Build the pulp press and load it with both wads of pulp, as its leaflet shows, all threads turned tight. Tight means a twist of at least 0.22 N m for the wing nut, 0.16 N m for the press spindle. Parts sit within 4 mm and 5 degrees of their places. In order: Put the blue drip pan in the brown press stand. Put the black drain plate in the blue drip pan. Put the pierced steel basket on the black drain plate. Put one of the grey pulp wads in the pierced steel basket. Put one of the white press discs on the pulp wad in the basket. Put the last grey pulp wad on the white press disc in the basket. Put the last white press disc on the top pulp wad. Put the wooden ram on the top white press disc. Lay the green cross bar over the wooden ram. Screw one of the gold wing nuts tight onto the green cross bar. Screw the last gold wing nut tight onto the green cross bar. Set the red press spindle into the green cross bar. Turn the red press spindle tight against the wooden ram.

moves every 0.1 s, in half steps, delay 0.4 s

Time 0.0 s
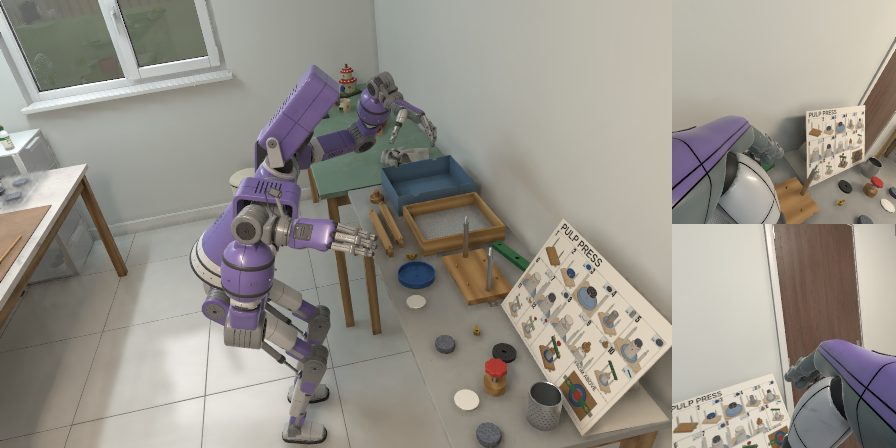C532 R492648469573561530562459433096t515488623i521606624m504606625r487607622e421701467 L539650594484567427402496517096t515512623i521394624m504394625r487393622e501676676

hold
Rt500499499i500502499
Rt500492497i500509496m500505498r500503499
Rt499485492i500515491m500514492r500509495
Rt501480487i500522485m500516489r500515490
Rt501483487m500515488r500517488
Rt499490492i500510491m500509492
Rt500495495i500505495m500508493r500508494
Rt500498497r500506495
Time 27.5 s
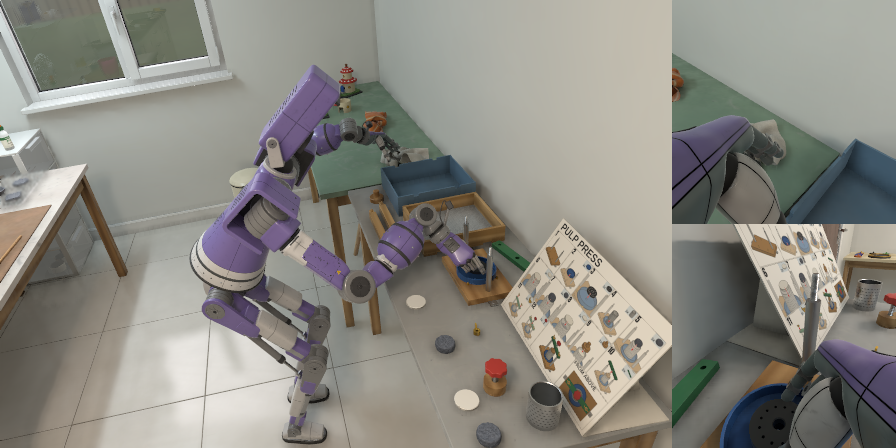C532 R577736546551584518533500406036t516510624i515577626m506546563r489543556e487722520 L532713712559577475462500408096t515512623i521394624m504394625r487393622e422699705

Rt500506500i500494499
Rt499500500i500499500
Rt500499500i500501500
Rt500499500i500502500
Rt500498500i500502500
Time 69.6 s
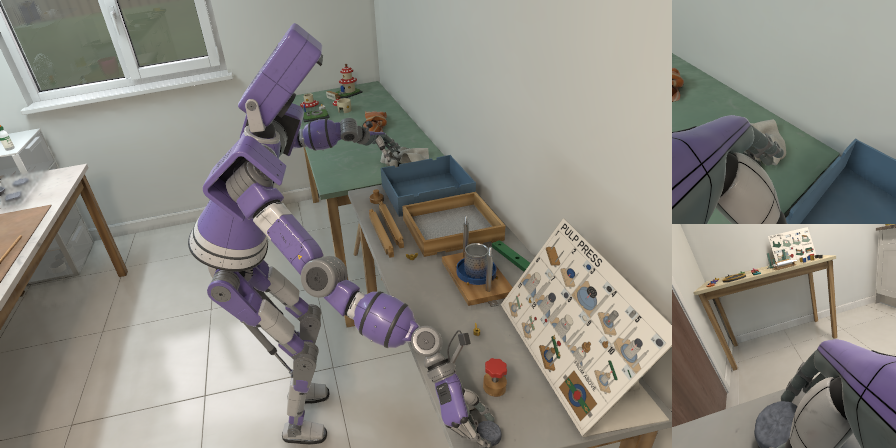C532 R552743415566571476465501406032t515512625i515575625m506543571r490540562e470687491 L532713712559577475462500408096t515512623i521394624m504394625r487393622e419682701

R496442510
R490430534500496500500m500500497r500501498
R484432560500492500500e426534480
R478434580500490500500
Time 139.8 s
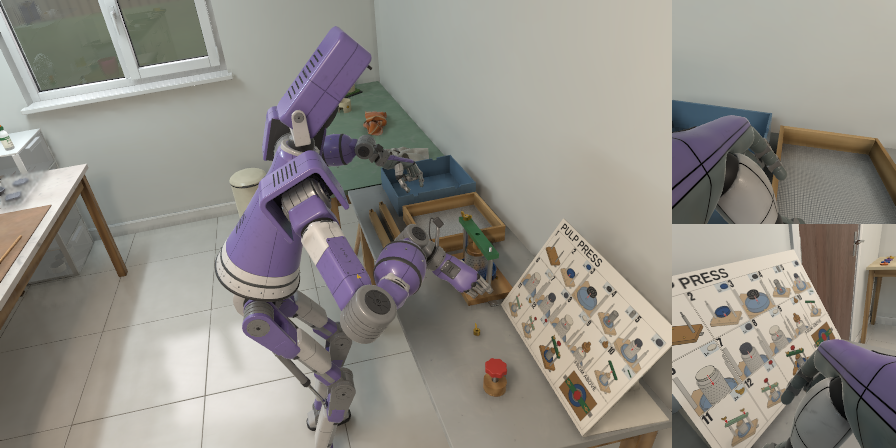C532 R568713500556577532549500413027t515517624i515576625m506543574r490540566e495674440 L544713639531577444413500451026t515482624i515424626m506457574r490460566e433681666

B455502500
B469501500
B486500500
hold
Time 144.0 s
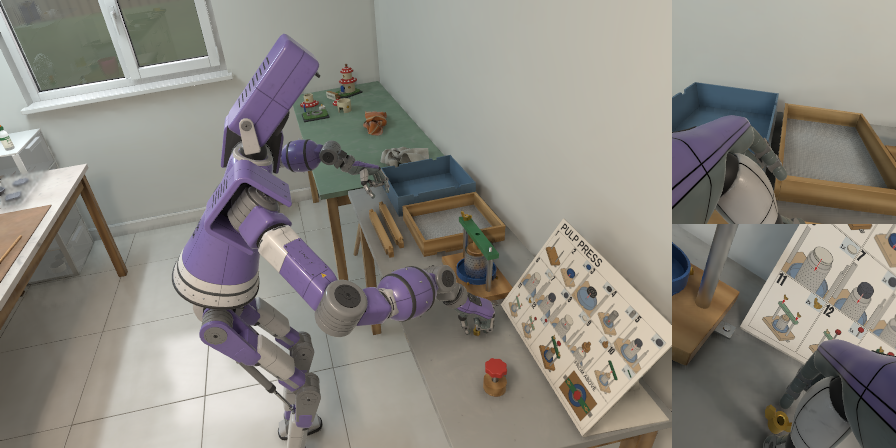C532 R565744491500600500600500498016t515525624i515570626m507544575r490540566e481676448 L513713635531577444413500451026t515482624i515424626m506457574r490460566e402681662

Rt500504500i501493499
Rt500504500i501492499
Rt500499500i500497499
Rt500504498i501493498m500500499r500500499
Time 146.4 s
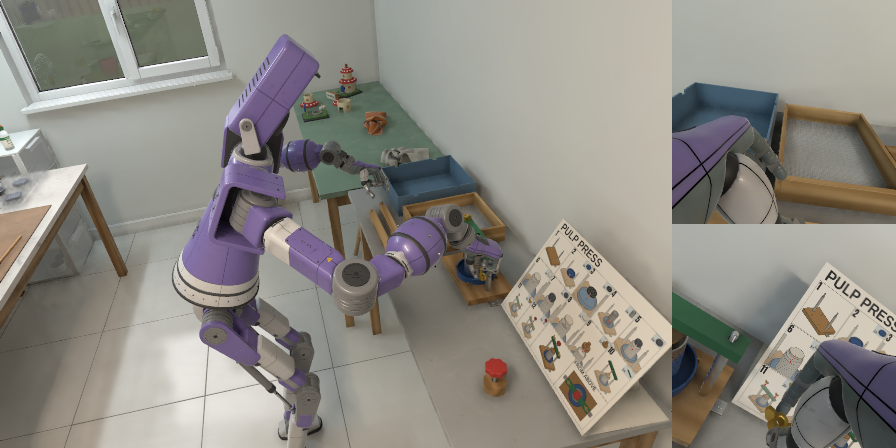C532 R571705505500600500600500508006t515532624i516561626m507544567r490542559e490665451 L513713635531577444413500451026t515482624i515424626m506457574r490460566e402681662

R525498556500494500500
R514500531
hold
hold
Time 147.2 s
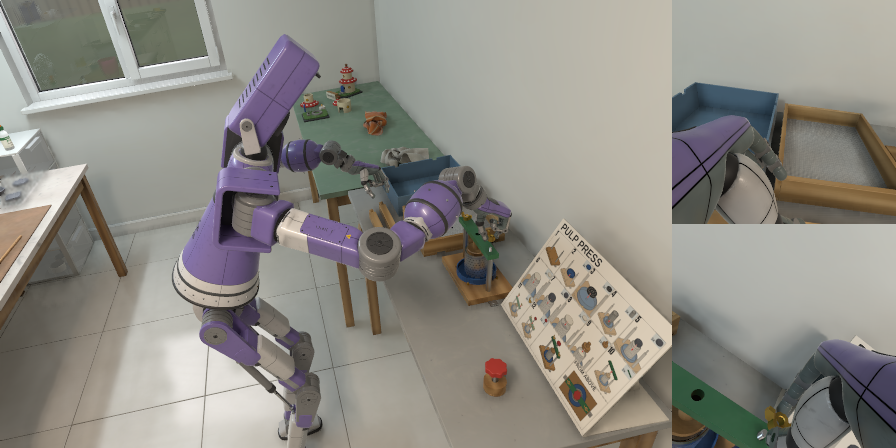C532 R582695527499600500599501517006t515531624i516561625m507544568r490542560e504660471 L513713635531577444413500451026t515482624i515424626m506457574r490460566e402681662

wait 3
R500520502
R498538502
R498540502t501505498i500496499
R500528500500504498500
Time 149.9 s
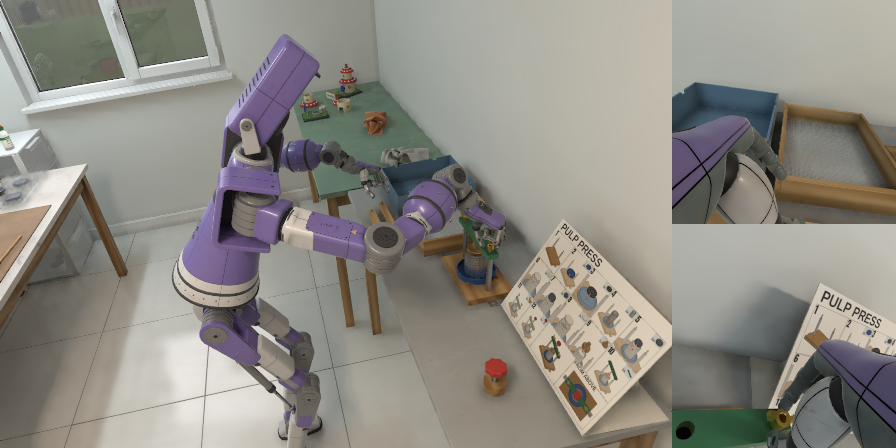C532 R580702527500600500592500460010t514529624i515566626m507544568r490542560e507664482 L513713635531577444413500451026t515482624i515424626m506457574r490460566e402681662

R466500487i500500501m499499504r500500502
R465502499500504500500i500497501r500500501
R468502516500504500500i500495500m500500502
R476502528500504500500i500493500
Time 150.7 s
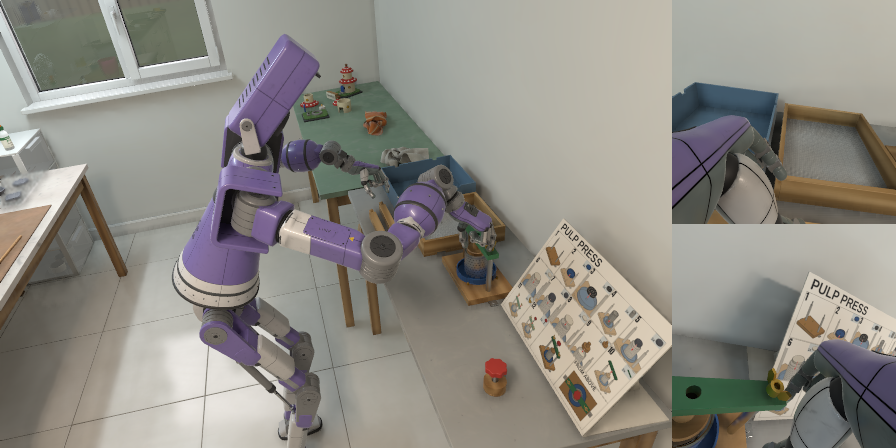C532 R571702527501600500590499457030t515518625i515581626m506543574r490540566e505666477 L513713635531577444413500451026t515482624i515424626m506457574r490460566e402681662

R536500511500502500500
R536504495500504500500i501501500
R529502479500504500500i500503501
R517502467500504500500i500505501
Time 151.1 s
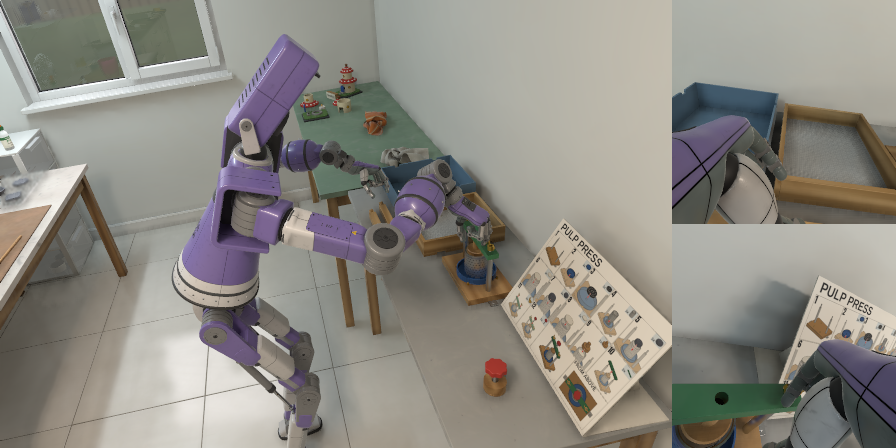C532 R573702534500600500589500454025t515518625i515572625m506544574r490540566e507666484 L513713635531577444413500451026t515482624i515424626m506457574r490460566e402681662

R504502462500504500500i499506501
R489502463500504500500i499506500
R475502471500504500500i499505500
R465502481500506500500i498503500
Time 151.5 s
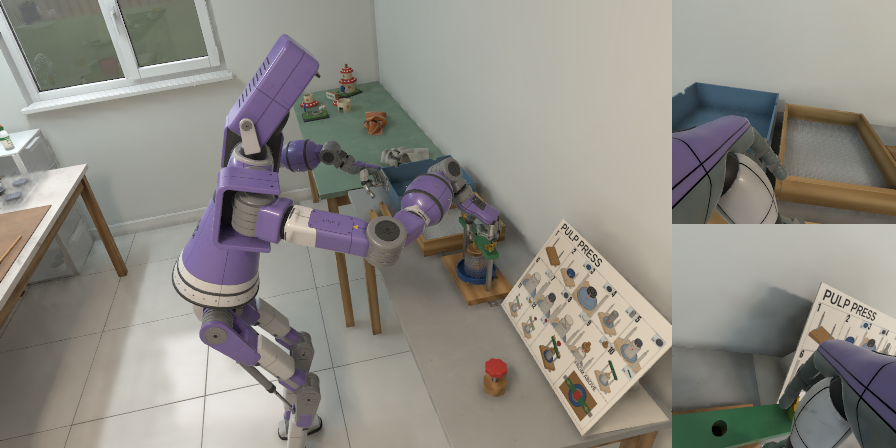C532 R579702533500600500588500452024t515518625i516570625m506544574r490540566e508664488 L513713635531577444413500451026t515482624i515424626m506457574r490460566e402681662

R462500498i498500500
R466500516500504502500
R480500531500506502500i499495499
R492502539i500494499
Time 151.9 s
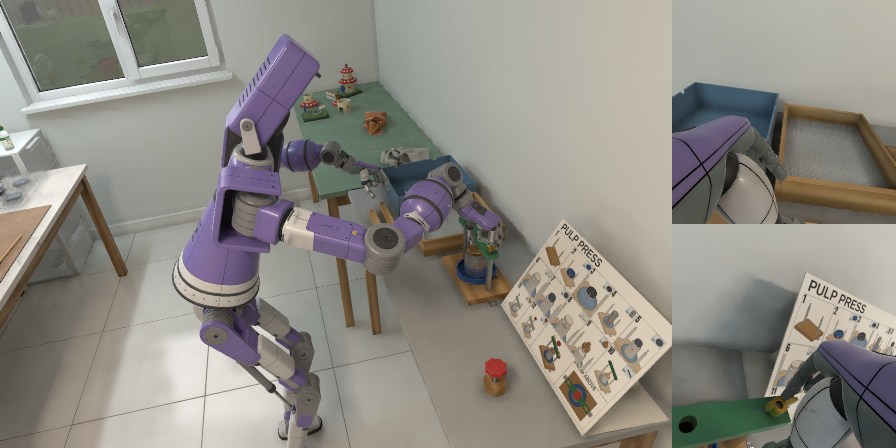C532 R576702527501600500587500450028t515518625i516579626m506544574r490540566e507665482 L513713635531577444413500451026t515482624i515424626m506457574r490460566e402681662

R508500540500504500500i501493499
R521500537i502493500
R532500525500502500500i502494500
R538500512500502500500i502495500
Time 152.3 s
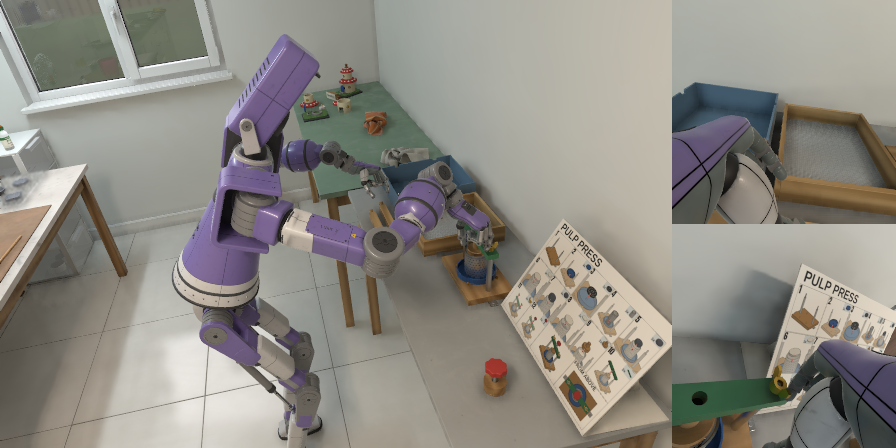C532 R571702530500600500584500446030t515518625i513581625m506544574r490540566e506667481 L513713635531577444413500451026t515482624i515424626m506457574r490460566e402681662

R536502493500504500500e507484514
R529502479i501501501
R515502466500504498500i500503501
R500502461500504500500i500504501
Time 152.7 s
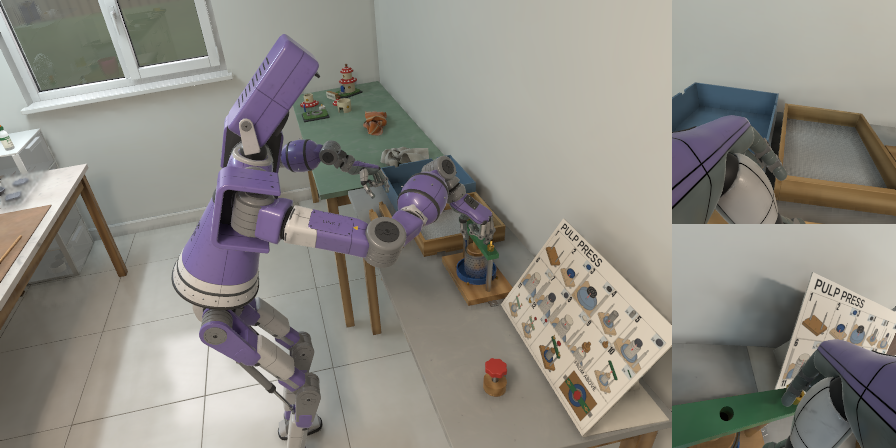C532 R575702536500600500583500444026t515518625i514573625m506543574r490540566e508666490 L513713635531577444413500451026t515482624i515424626m506457574r490460566e402681662

R485502464500504500500i499505501
R473502472500506500500i499504500
R464502487i498502500
R463502503500504502500i498499499
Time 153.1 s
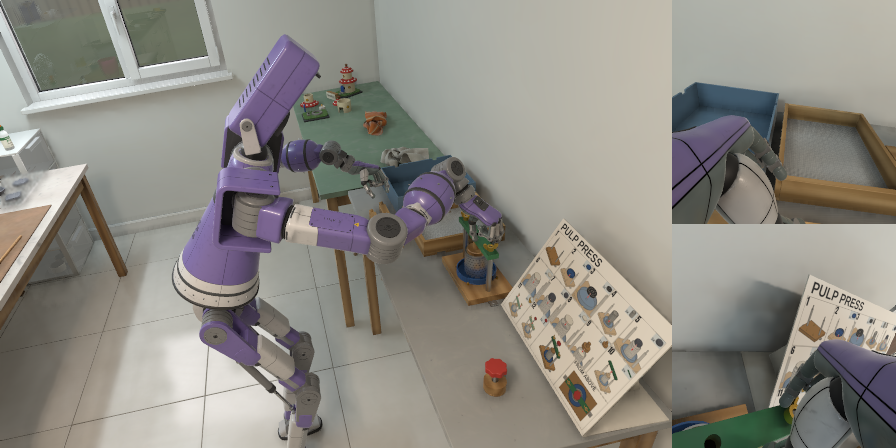C532 R579702532500600500581499442025t515518625i516572625m506544574r490540566e509664491 L513713635531577444413500451026t515482624i515424626m506457574r490460566e402681662

R470502518500504502500
R481500533500504500500i499495499
R496500538500504500500i500494500
R511500539500504500500i501493500
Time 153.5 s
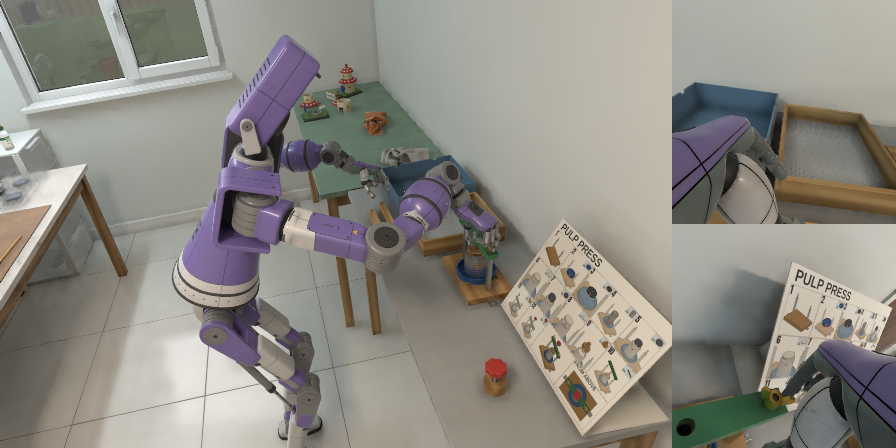C532 R574702527501600500580499440029t515518625i516580626m506544574r490540566e507666484 L513713635531577444413500451026t515482624i515424626m506457574r490460566e402681662

R524500533500504500500i502493500
R534500525500502500500i502494500
R539500510
R536502491500500500500
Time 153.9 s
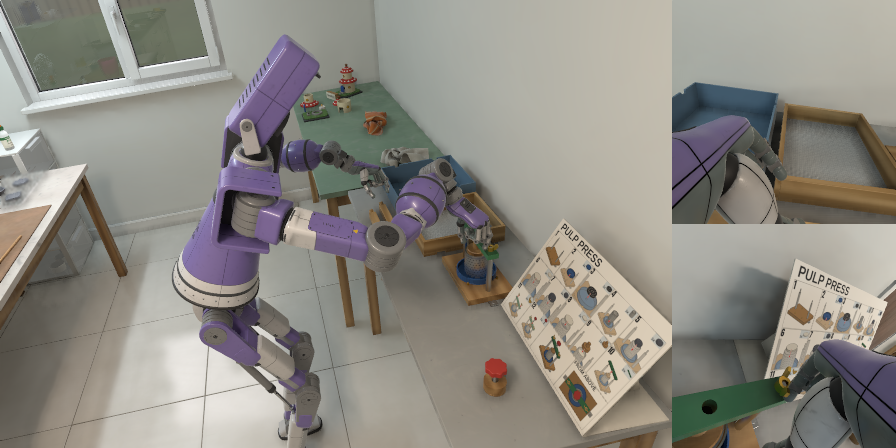C532 R571703533500600500578499437029t515518625i513579625m506544574r490540566e507667487 L513713634531577444413500451026t515482624i515424626m506457574r490460566e402681662

R526502475i501501500
R511502464i500503500e499494473
R493502462i500504500
R480500465i499505500
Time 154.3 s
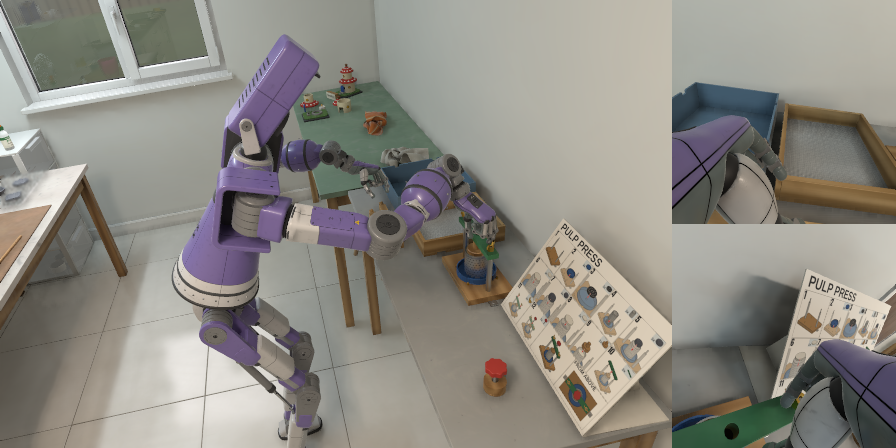C532 R578702536500600499577500436025t515518625i515571625m506543574r490540566e509665495 L513713635531577444413500451026t515482624i515424626m506457574r490460566e402681662

R471502474i499504500
R462502486i498501500
R462500505
R471500521i498497500
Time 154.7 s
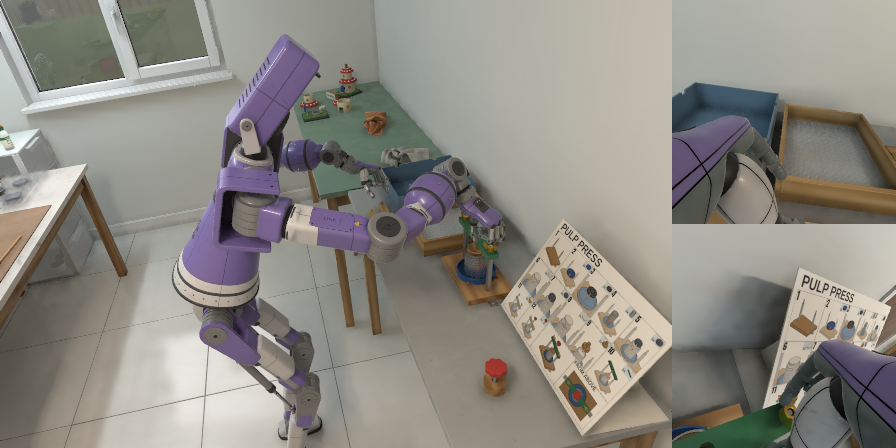C532 R579703530501600500577499436026t515518625i517574625m506544574r490540566e509664492 L513713635531577444413500451026t515482624i515424626m506457574r490460566e402681662

R483500533
R496500538i500494500
R513500537i501493500
R526500532i502492499
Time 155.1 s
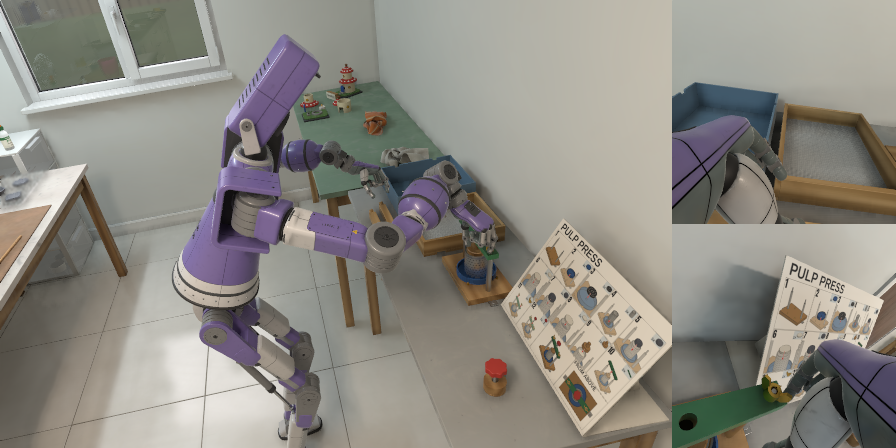C532 R572703528501600500576499436029t515518625i515580626m506544574r490540566e507666485 L513713634531577444413500451026t515482624i515424626m506457574r490460566e402681662

R535500519
R538500504
R533504486i501499500
R524504472i501501501
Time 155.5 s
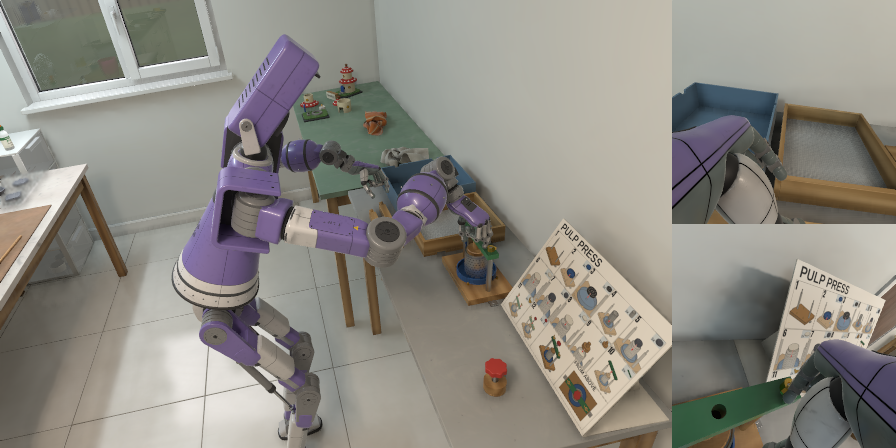C532 R573703535500600499576499435028t515518625i513578625m506543574r490540566e508666491 L513713634531577444413500451026t515482624i515424626m506457574r490460566e402681662

R508502463i501503501
R495502462i500505501e496500460
R493502474i500505501
Ri499504500
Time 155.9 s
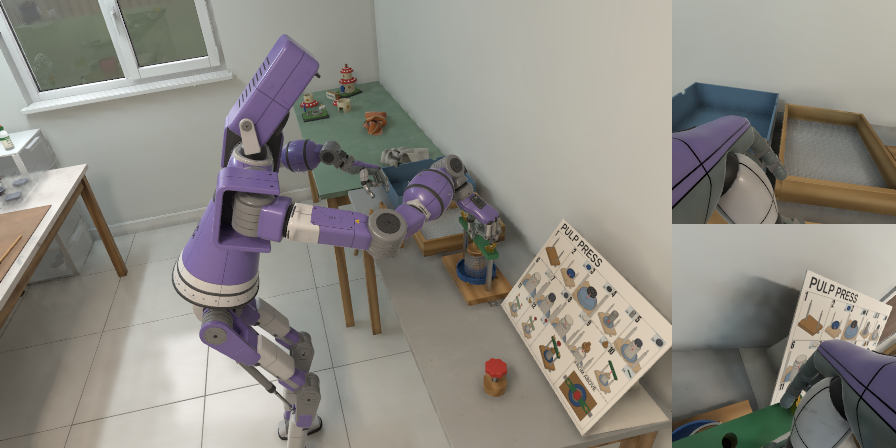C532 R579703535500600499576499436024t515518625i515570624m506543574r490540566e509664496 L513713635531577444413500451026t515482624i515424626m506457574r490460566e402681662

Ri498504500
hold
Ri498503500
hold
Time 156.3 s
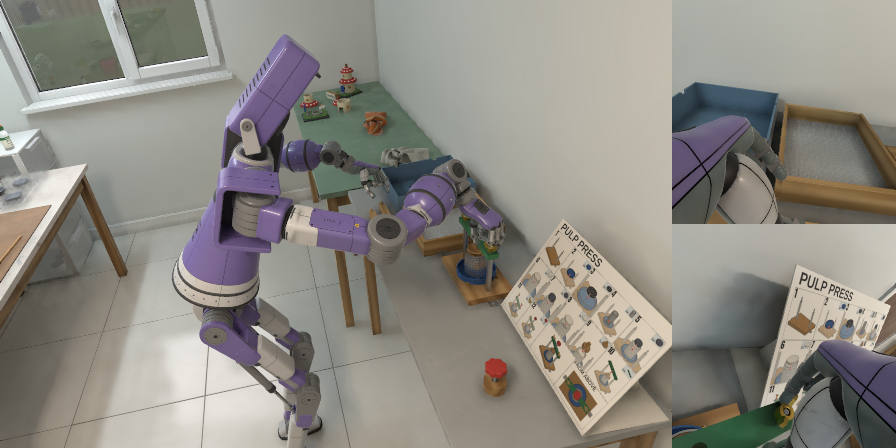C532 R579703529501600500577499436026t515518625i517574626m506544574r490540566e509664490 L513713635531577444413500451026t515482624i515424626m506457574r490460566e402681662

Ri498502500
hold
R495500493
R488498487
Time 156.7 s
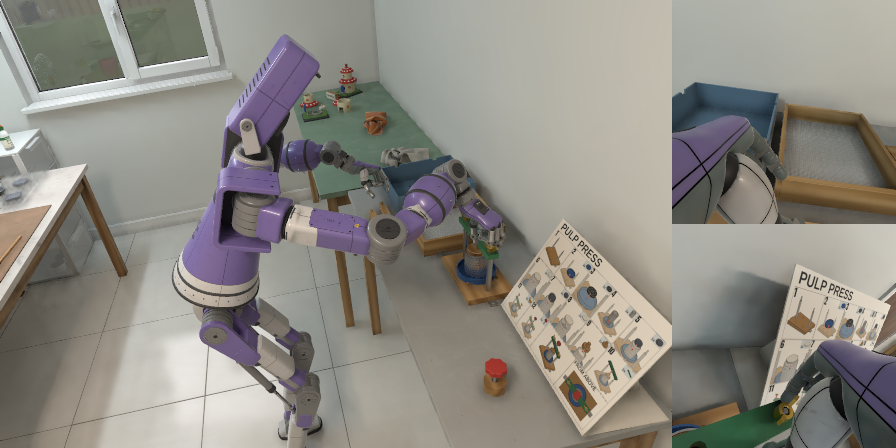C532 R579703529500600500577499436027t515518625i516576625m506544574r490540566e509664490 L513713635531577444413500451026t515482624i515424626m506457574r490460566e402681662

R484498487
R484498491
R482498500i499499500
R478498506
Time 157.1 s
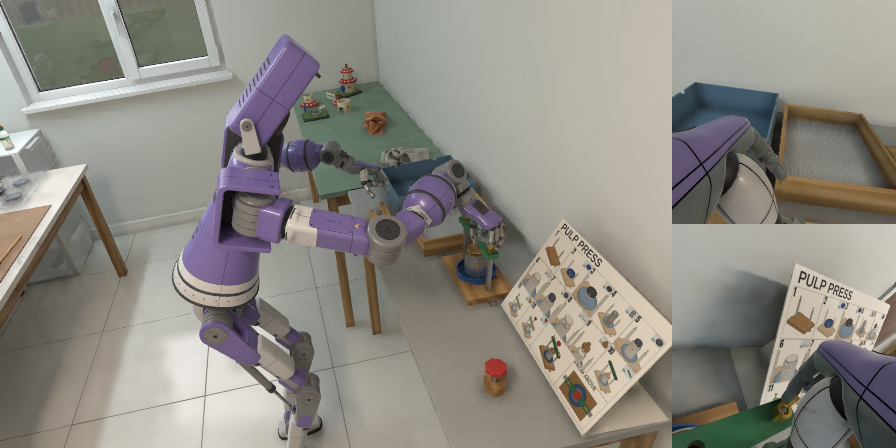C532 R579703529500600500577499436027t515518625i515577625m506544574r490540566e508664489 L513713635531577444413500451026t515482624i515424626m506457574r490460566e402681662

R480500510i500496500
R481500513
R482500517i500492499
R484500519i501489499
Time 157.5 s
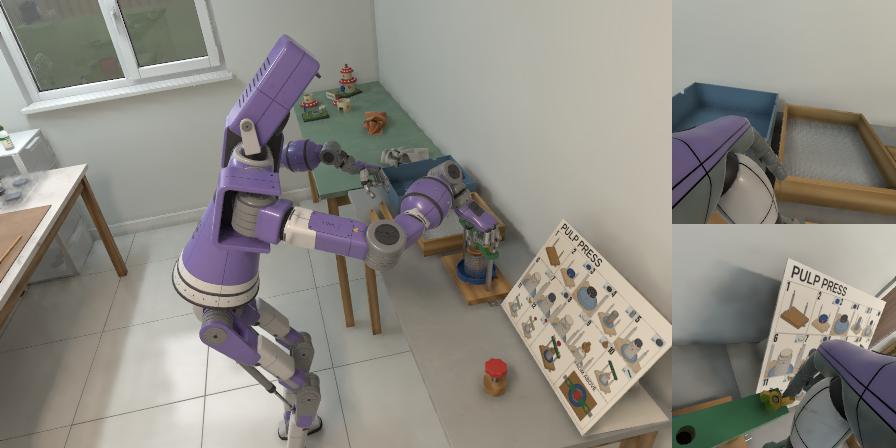C532 R575703528501600500577499436029t515518625i514580626m506544574r490540566e508665486 L513713635531577444413500451026t515482624i515424626m506457574r490460566e402681662

R488500520i501485499
R488500520i502481499
R490500520i502477499
R490500520i503475498
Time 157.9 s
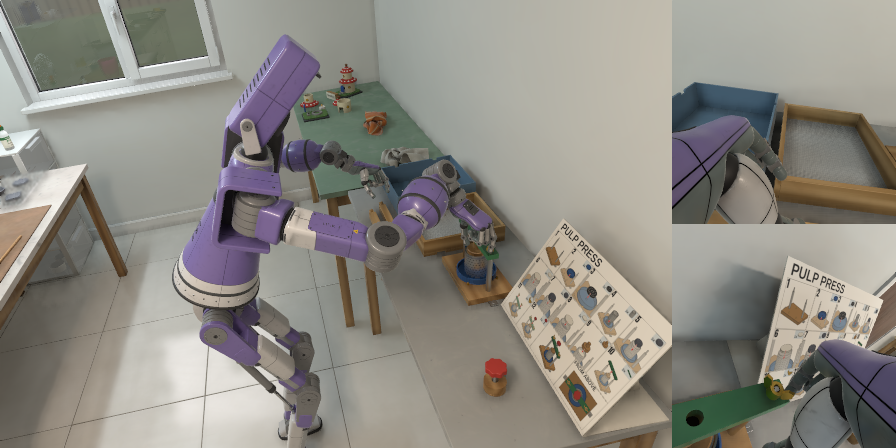C532 R572703529501600499576499435033t515518625i514587625m506544574r490540566e507666486 L513713634531577444413500451026t515482624i515424626m506457574r490460566e402681662

R490500520i503472498
R490500520i504469497
Ri504467496
Ri505464495
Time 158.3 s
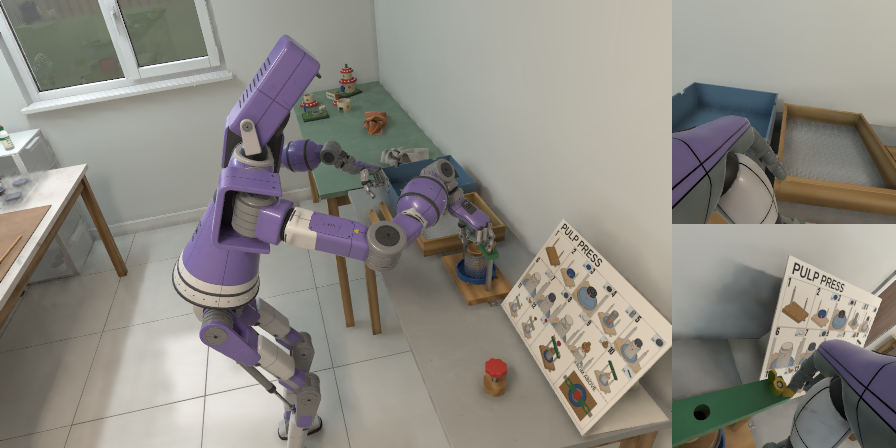C532 R572703531501600499576499435034t515518625i513590625m506544574r490540566e507666487 L513713634531577444413500451026t515482624i515424626m506457574r490460566e402681662

Ri505462494
Ri506461493
Ri506459492
R489498522i506459491
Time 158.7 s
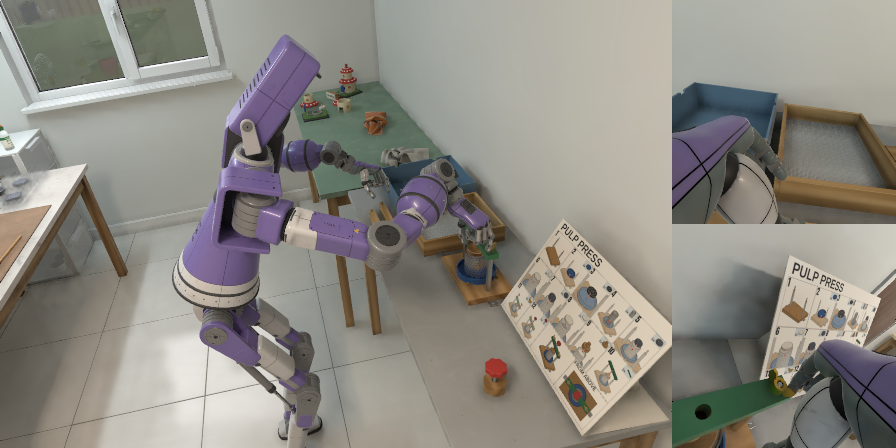C532 R571703531501600499575499434034t515518625i513589625m506544574r490540566e507667488 L513713634531577444413500451026t515482624i515424626m506457574r490460566e402681662

hold
hold
hold
hold
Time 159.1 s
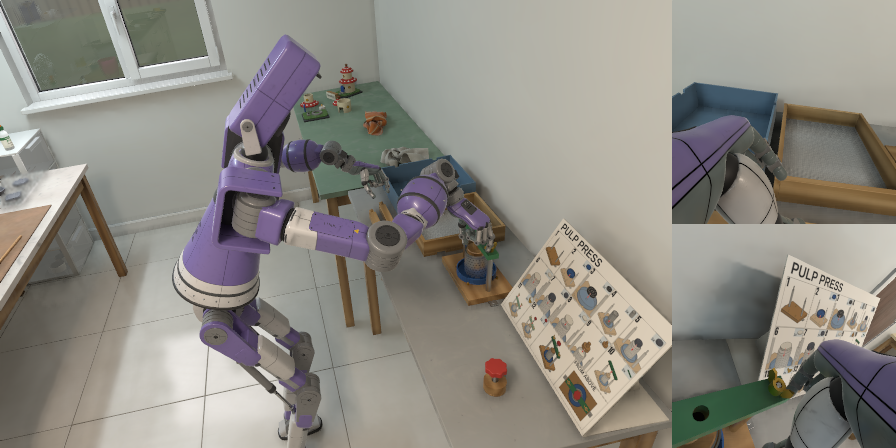C532 R572703530501600499575499434032t515518625i514585625m506544574r490540566e507667488 L513713634531577444413500451026t515482624i515424626m506457574r490460566e402681662

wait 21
R502488500502496500500t500491500i504469494
R513474474500498500500t500488500i504472496
R509460453498500500500i503476496
R498458440498502502500i502488498e497474456
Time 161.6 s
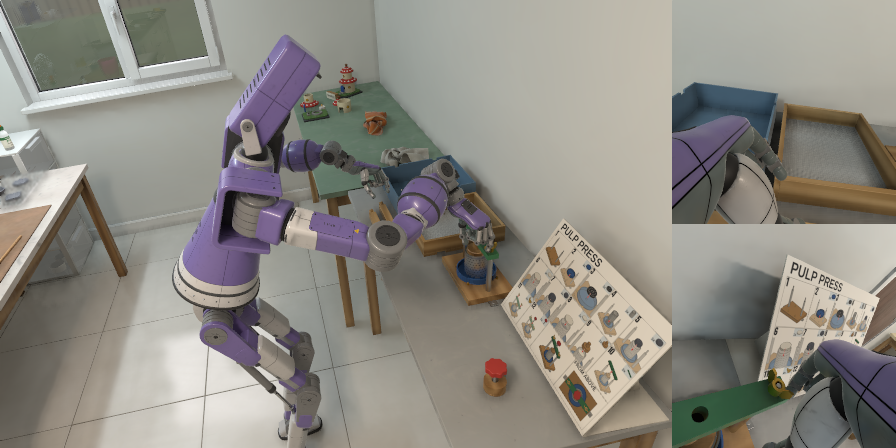C532 R572703530501600499575499434031t515518625i514585625m506544574r490540566e508666488 L513713634531577444413500451026t515482624i515424626m506457574r490460566e402681662

R494488409495506505500i499510502e486486438
R493520384494508509500i498525504e476500428
R489540373492508511500i497525503e467510422
R489538373492508509500i498517501e464506425
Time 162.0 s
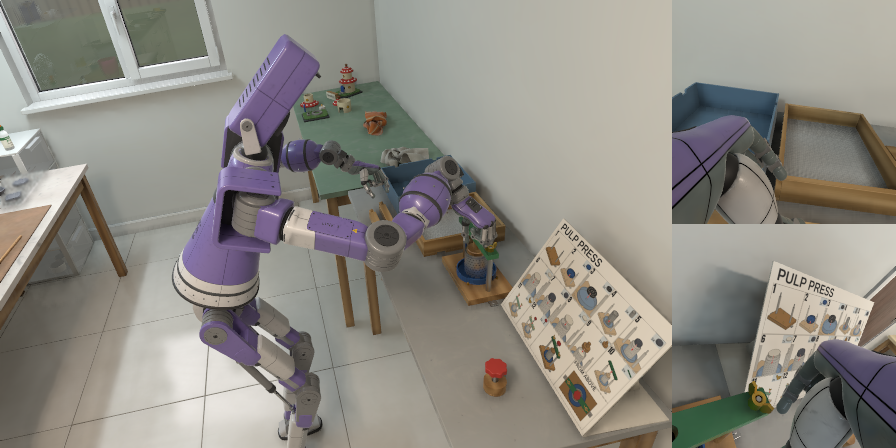C532 R573697524500600498575498434029t515507625i518559622m506544574r490540566e507664484 L513713635531577444413500451026t515482624i515424626m506457574r490460566e402681662

R488540377492508509500e464506434
R490538376492510509500i500502499e463504440
R491542374492508509500e464502446
R491540372492508509500e463498450
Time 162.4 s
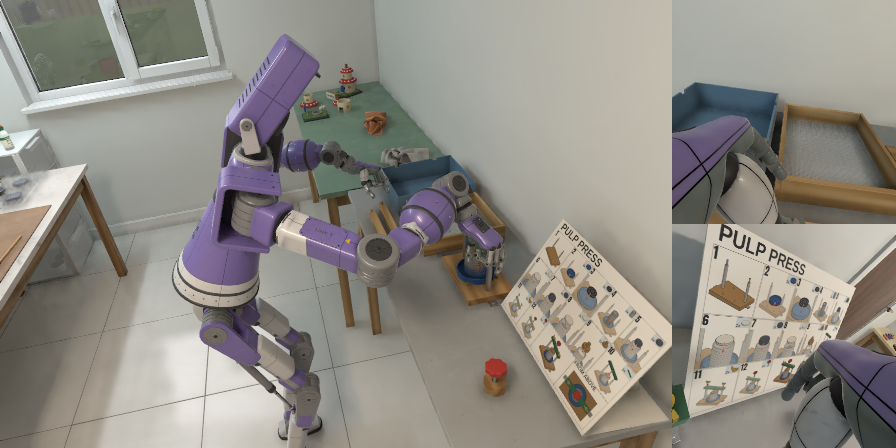C532 R571701499494600493571499430043t515506625i515583626m506544574r490540566e503663470 L513713635531577444413500451026t515482624i515424626m506457574r490460566e402681662

R490540376493508507500
R491538384494508507500
R492528409495506505500
R493520435495504503500
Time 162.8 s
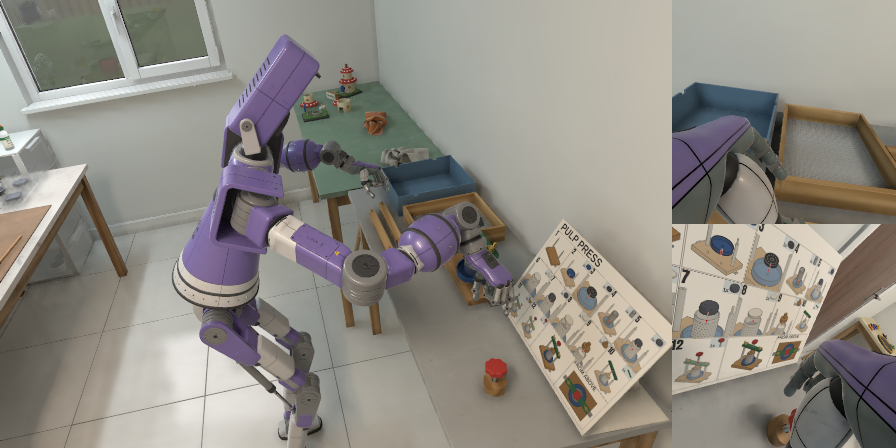C532 R569710473487599489567500426045t515506625i515587625m506544574r490540566e495664457 L513713635531577444413500451026t515482624i515424626m506457574r490460566e402681662

R497510467498502502500
hold
hold
hold
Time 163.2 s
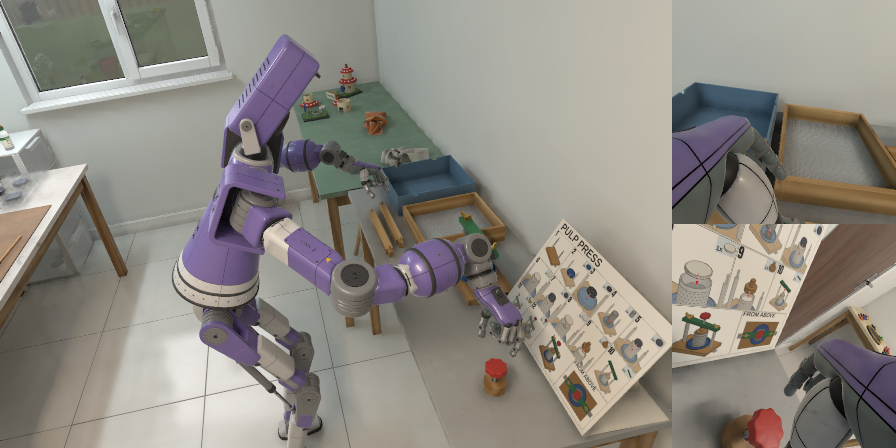C532 R566717451482597486563500422045t515506625i515587625m506544574r490540566e489664450 L513713635531577444413500451026t515482624i515424626m506457574r490460566e402681662

R498528498498502500500
R497556495
R495562493
R495544493
R496524497
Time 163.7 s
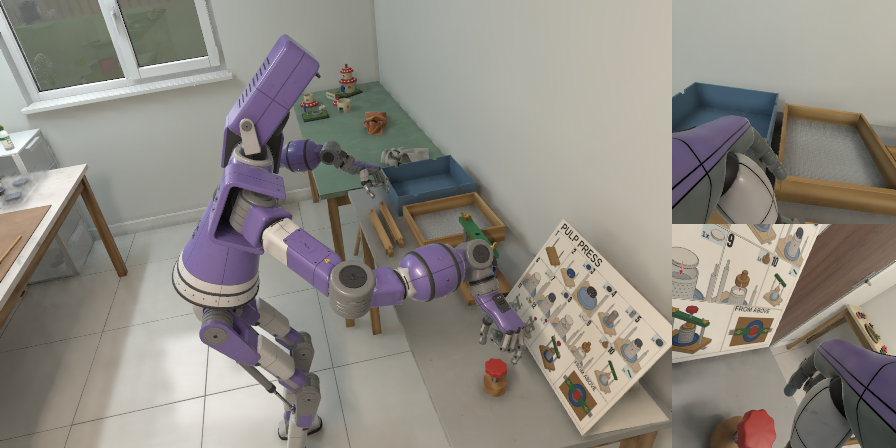C532 R566717448481597485563500422045t515506625i515587625m506544574r490540566e488664449 L513713635531577444413500451026t515482624i515424626m506457574r490460566e402681662

hold
hold
hold
Rt500504500i500494500
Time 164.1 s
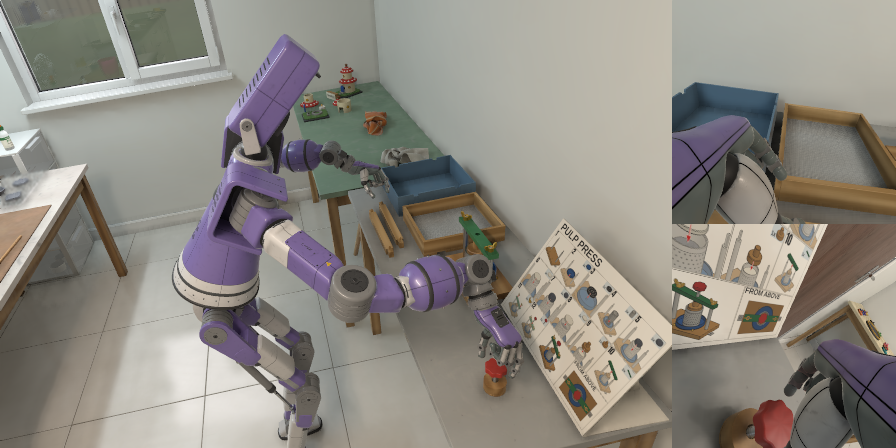C532 R565728447481597484562499421045t515506625i515587625m506544574r490540566e488668450 L513713635531577444413500451026t515482624i515424626m506457574r490460566e402681662

hold
Rt500504500i500494500
Rt500503500i500495500
Rt500503500i500495500
Rt500503500i500495500
